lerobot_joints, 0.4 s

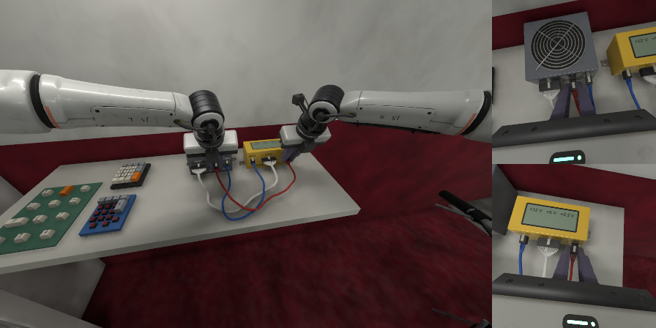R joints 110 40 -109 93 -98 64 51, 619 -201 51, 48 4 -87, 9 -100 0, 17. L joints 113 14 -112 87 -96 69 79, 598 49 52, 49 4 -87, 7 -100 0, 17. Torso joints 203. Base. Head -6 37. Camera 156 -8 386, 80 -8 -60, -10 -100 0
{"right_j1.pos": 109.6, "right_j2.pos": 40.4, "right_j3.pos": -108.6, "right_j4.pos": 93.2, "right_j5.pos": -97.7, "right_j6.pos": 63.9, "right_j7.pos": 51.0, "right_grip.pos": 14, "left_j1.pos": 112.8, "left_j2.pos": 14.0, "left_j3.pos": -111.8, "left_j4.pos": 86.6, "left_j5.pos": -95.9, "left_j6.pos": 68.6, "left_j7.pos": 78.5, "left_grip.pos": 14, "t1.pos": 202.7, "forward.pos": 0.0, "left.pos": 0.0, "turn_left.pos": 0.0, "pan.pos": -5.6, "tilt.pos": 37.0}

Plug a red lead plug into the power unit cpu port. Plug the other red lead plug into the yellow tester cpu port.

{"right_j1.pos": 108.3, "right_j2.pos": 38.4, "right_j3.pos": -108.3, "right_j4.pos": 89.0, "right_j5.pos": -97.6, "right_j6.pos": 62.9, "right_j7.pos": 49.1, "right_grip.pos": 0, "left_j1.pos": 111.5, "left_j2.pos": 13.3, "left_j3.pos": -112.0, "left_j4.pos": 82.8, "left_j5.pos": -96.3, "left_j6.pos": 67.6, "left_j7.pos": 75.9, "left_grip.pos": 0, "t1.pos": 202.5, "forward.pos": -0.3, "left.pos": 0.0, "turn_left.pos": 0.0, "pan.pos": -5.6, "tilt.pos": 36.9}
